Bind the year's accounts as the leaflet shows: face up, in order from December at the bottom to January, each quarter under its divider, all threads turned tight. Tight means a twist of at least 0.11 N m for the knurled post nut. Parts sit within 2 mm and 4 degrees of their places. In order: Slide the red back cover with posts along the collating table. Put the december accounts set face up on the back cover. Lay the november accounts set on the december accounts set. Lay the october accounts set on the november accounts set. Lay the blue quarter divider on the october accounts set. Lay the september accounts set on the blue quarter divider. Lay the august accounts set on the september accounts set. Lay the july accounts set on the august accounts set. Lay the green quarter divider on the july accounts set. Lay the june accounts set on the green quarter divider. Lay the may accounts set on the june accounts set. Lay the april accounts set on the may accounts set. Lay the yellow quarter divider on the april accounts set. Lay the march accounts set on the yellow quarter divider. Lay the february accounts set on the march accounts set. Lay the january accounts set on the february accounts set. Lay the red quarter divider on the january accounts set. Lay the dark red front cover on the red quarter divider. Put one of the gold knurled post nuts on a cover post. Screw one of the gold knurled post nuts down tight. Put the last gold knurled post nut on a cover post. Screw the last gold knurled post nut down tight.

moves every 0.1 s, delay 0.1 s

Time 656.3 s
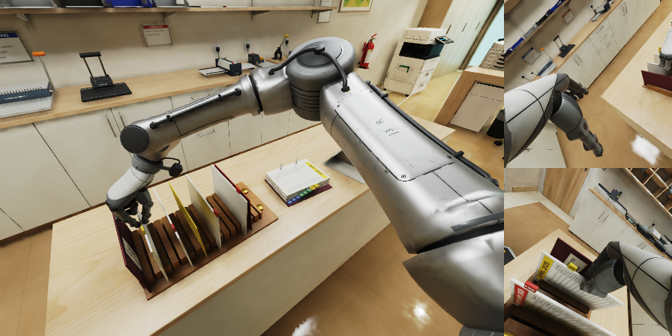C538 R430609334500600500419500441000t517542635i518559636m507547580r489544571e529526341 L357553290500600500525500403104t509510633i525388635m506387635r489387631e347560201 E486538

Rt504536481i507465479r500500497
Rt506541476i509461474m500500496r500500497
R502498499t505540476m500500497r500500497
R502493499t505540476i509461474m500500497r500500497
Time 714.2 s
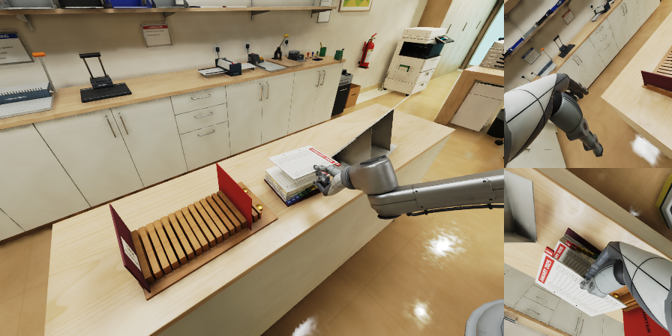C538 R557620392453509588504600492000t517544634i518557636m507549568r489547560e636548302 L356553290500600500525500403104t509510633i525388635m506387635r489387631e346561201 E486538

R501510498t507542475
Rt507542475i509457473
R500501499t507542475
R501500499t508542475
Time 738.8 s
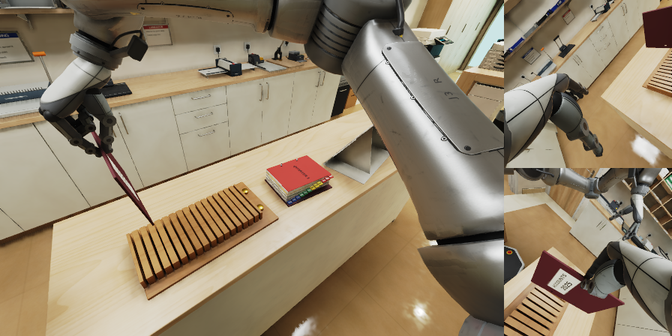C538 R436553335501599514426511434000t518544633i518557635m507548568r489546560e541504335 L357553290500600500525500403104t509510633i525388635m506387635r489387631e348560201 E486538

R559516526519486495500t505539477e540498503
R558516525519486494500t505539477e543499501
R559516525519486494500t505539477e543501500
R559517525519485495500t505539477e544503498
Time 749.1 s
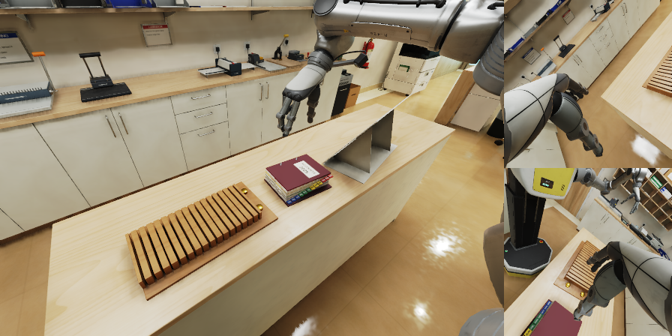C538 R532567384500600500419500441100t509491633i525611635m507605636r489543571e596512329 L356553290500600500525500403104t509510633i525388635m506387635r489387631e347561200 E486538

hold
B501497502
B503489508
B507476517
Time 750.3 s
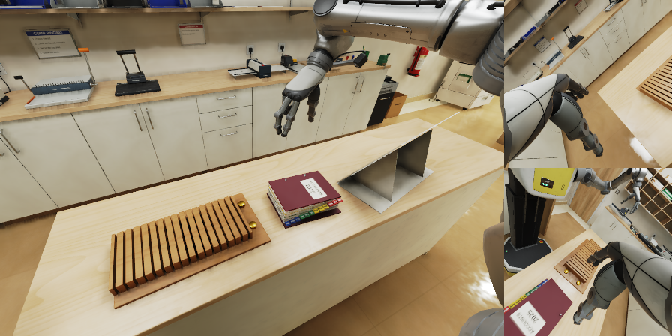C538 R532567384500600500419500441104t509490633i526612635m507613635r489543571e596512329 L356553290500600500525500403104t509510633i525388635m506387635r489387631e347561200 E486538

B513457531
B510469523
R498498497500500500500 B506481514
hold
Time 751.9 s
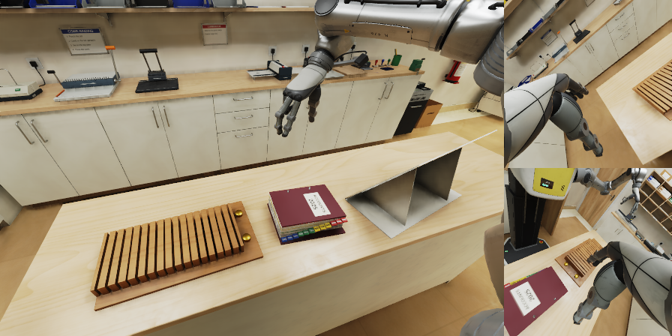C538 R535567383500600500418500443104t509490633i526612635m507613635r489543571e598512327 L357553292500600500523500403104t509510633i525388635m506387635r489387631e346561203 E487538

hold
hold
hold
hold
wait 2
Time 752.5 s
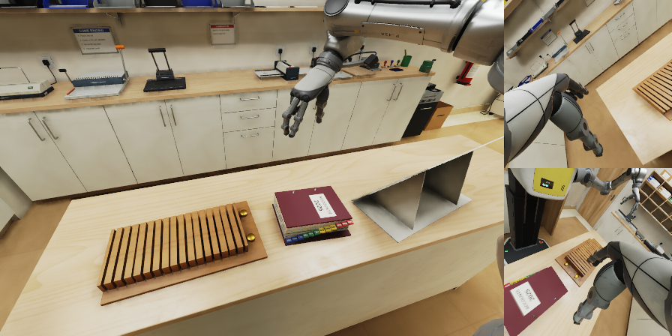C538 R537567383500600500417500444104t509490633i526612635m507613635r489543571e600512326 L358553294500600500521500402104t509510633i525388635m506387635r489387631e346561205 E488538

hold
Re502512505
Re506522507
Re507526507
Re506527507
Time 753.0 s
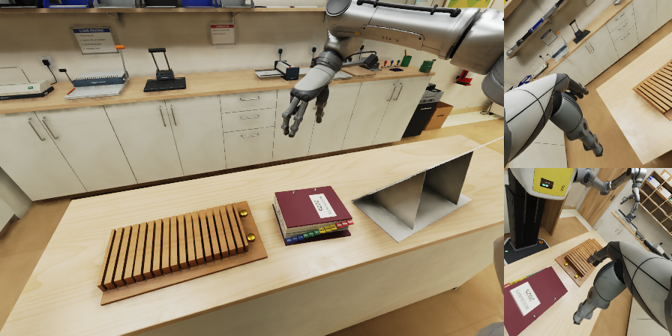C538 R537567383500600500417500444104t509490633i526612635m507613635r489543571e602519327 L358553294500600500521500402104t509510633i525388635m506387635r489387631e346561205 E488538

Re504528508
Re502528508
Re500530509
Re499529508
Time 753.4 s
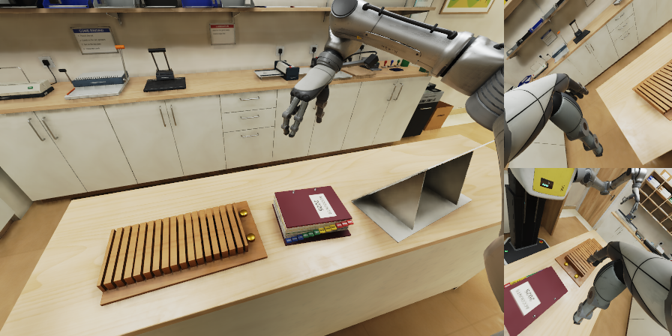C538 R537567383500600500417500444104t509490633i526612635m507613635r489543571e604530330 L358553294500600500521500402104t509510633i525388635m506387635r489387631e346561205 E488538

Re497528508
hold
hold
hold
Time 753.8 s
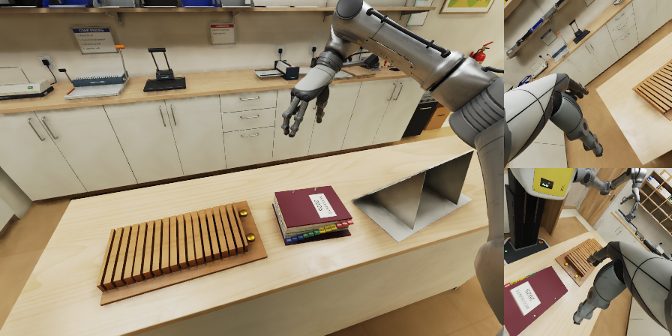C538 R537567383500600500417500444104t509490633i526612635m507613635r489543571e604537331 L358553294500600500521500402104t509510633i525388635m506387635r489387631e346561205 E488538

hold
R497504497t501504500i500499500m500498500
R491511496t501507500i500495500m500494500
R482522493500503500500t501509500i500492500m500491500
R475531491500508500500t502510500i500491500m500490500
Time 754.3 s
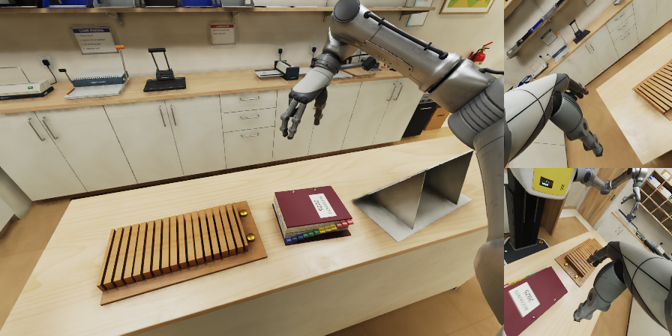C538 R533572382500600500416500445093t510497633i525606635m506607635r489543571e604539332 L358553294500600500521500402104t509510633i525388635m506387635r489387631e346561205 E488538

R472535489500520500500t502510500i500491500m500490500
R473534489501532500500t502510500i500490500m500490500
R475531489501540501500t502510501i500490500m500489500
R477530489501543501500t502511501i500490500m500489500
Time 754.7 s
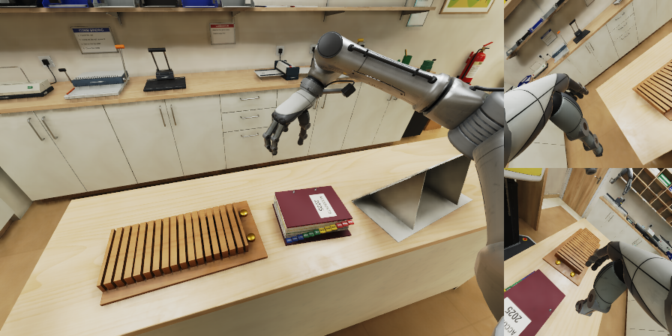C538 R523584378502600500403502474070t512509633i525595635m506595635r489543571e610544328 L358553294500600500521500402104t509510633i525388635m506387635r489387631e346561205 E488538

R477529490501543502500t502511500i500490500m500489500
R476529490502543502500t501509500i500489500m500490500
R476529490502543502500t500501500i500498500m500498500
R475529489501543501500t501516497i499491499m500492498r500500498
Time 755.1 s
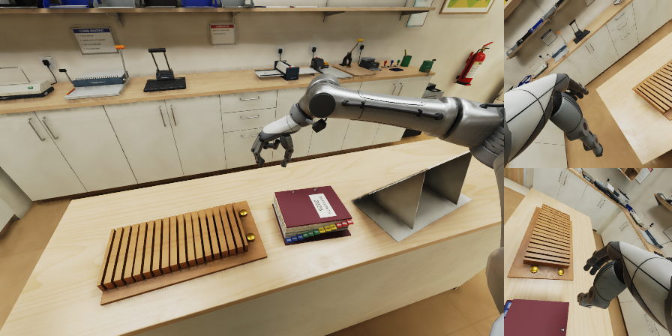C538 R513597375502600499407502536044t514521634i526581635m507581635r489543571e614546326 L358553295500600500521500402104t509510633i525388635m506387635r489387631e346560206 E488538

R475529489501543501500t500500499i500497500m500498500r499500500
R475530490502544502500t500499500i501500500m500500501r500500501
R478532492502543501500t500511498i500494499m500494499r500500499
R483535493502541500500t500498501i500499500m500499500r501500500
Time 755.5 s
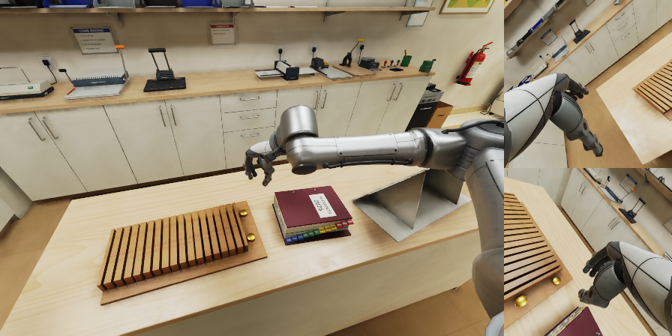C538 R502611371500600499451501587034t515527633i526577635m507578635r489543571e603561333 L358553295500600500521500402104t509510633i525388635m506387635r489387631e346560206 E488538

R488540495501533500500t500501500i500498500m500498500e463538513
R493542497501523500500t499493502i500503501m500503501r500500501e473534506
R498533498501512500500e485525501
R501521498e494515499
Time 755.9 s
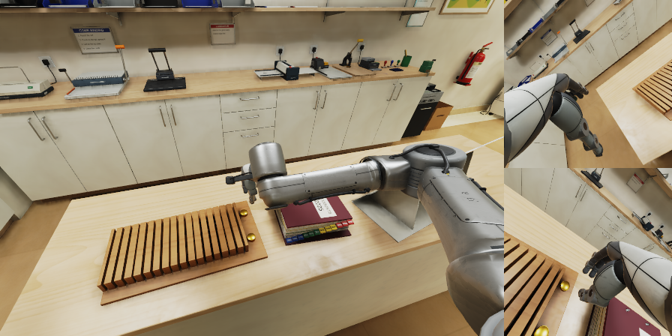C538 R498626370500600499483501599035t514526634i526577635m507577635r490543571e592575336 L358553294500600500521500402104t509510633i525388635m506387635r489387631e346561205 E488538

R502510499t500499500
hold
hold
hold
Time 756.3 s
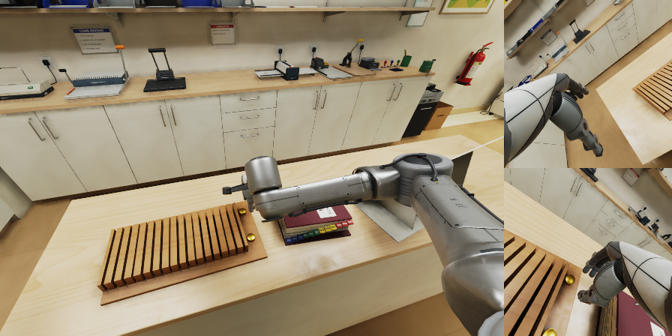C538 R498630370500600500485500599038t514524634i525577636m507578635r489543571e592576336 L358553294500600500521500402104t509510633i525388635m506387635r489387631e346561206 E488538

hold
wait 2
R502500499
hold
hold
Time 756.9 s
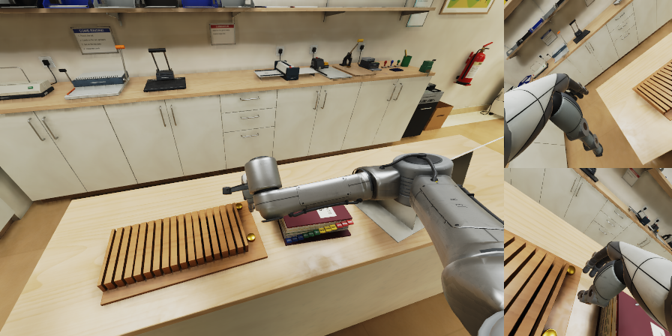C538 R498630370500600500485500599038t514524634i525577636m507578635r489543571e592576336 L358553294500600500521500402104t509510633i525388635m506387635r489387631e346561205 E488538

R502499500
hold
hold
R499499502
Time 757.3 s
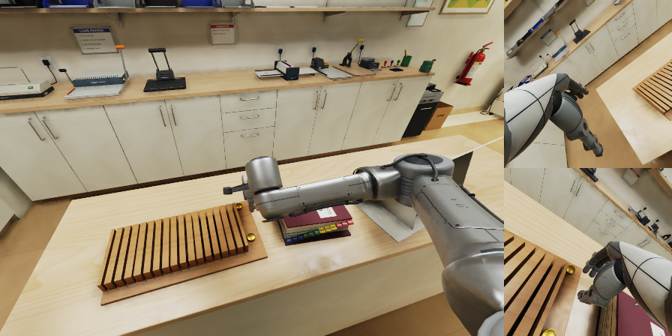C538 R498630370500600500485500599038t514524634i525577636m507578635r489543571e592576336 L358553294500600500521500402104t509510633i525388635m506387635r489387631e346561206 E488538

R497499506
R493499512
R490499516
R492499514
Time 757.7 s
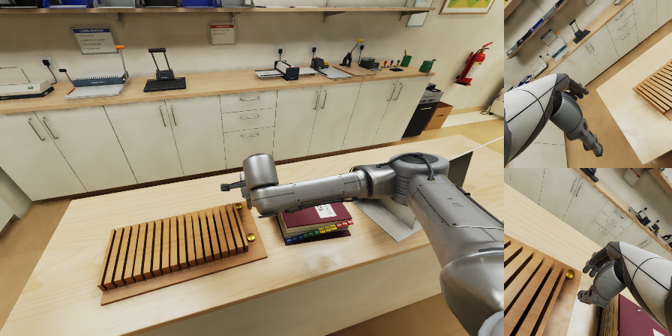C538 R495630375500600499485501599038t514524634i525577636m507578635r489543571e589576337 L358553294500600500521500402104t509510633i525388635m506387635r489387631e346561205 E488538

R495499509
R498499504
hold
hold
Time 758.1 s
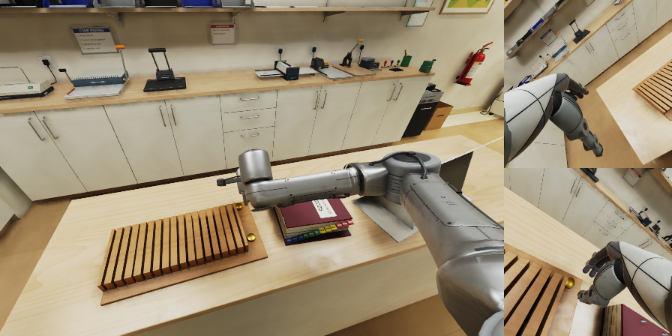C538 R494630377500600500485500599038t514524634i525577636m507578635r489543571e587576338 L358553294500600500521500402104t509510633i525388635m506387635r489387631e346561205 E488538

hold
R497503499t500501500i500499500m500499500
R493507498
R490511498
R490513498
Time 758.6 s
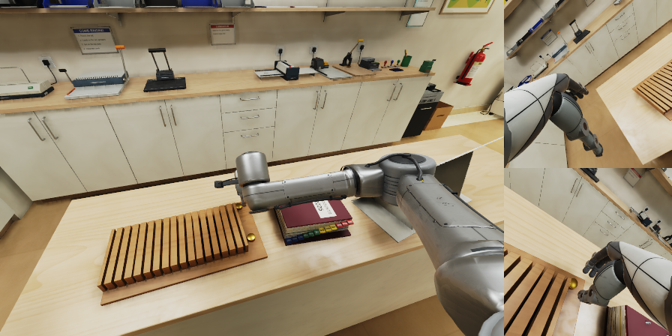C538 R490634377500600500485500599036t514525634i525577636m507577635r489543571e584579338 L358553294500600500521500402104t509510633i525388635m506387635r489387631e346561205 E488538

R493514498
R497515498e494506500
R500514498e497506499
R501510499
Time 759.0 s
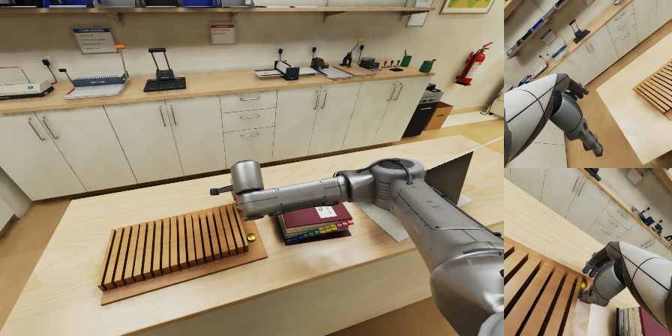C538 R489639376500600500485500599036t514525634i525577636m507577635r489543571e582582338 L358553294500600500521500402104t509510633i525388635m506387635r489387631e346561205 E488538

R501507499
R501504499
R501502499
R501502499
